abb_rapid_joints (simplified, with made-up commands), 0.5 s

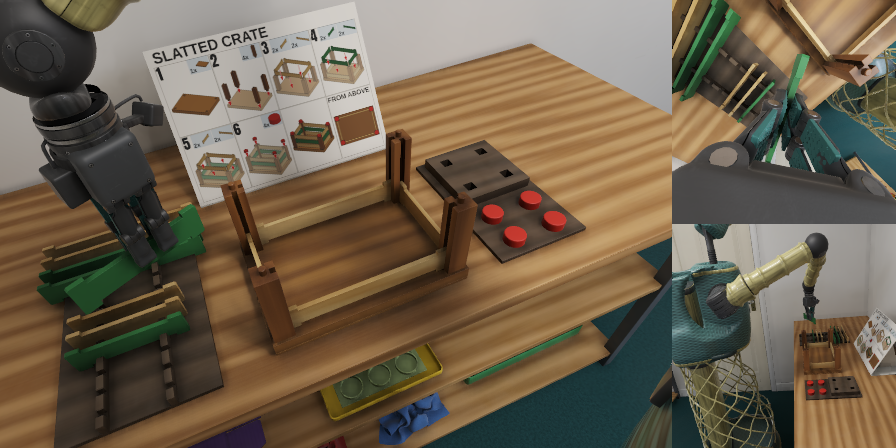R joints 116 5 55 104 112 55 -18, 627 159 1019, 1 1 -100, -98 -21 -1, 6. Torso joints 755. Base. Camera 213 162 1361, 60 -37 -71, -60 -79 -9
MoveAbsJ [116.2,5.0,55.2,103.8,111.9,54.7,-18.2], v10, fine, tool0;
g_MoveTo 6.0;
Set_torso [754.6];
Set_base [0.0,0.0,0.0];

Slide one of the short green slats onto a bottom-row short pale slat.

MoveAbsJ [118.1,18.0,51.8,115.2,105.7,54.4,-39.1], v300, fine, tool0;
g_MoveTo 0.2;
Set_base [0.1,0.0,0.0];
